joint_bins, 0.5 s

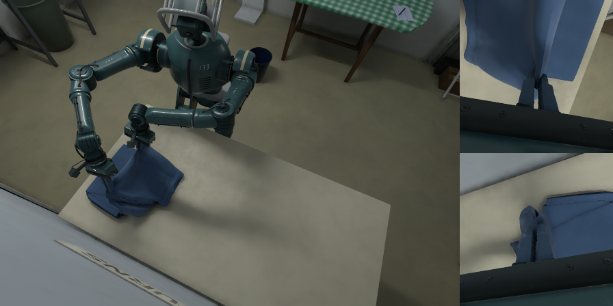R joints 100 31 -100 69 95 -62 47, 657 -156 972, 40 22 -89, -8 -96 -28, 5. L joints 103 0 -95 81 -85 76 -107, 460 -120 971, 17 -17 -97, -16 -98 15, 8. Torso joints 341. Base. Camera 872 346 1915, -46 -9 -88, -27 96 4

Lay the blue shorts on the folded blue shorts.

124 135 129 130 129 129 122 10 124 120 126 122 125 123 131 14 128 128 128 128
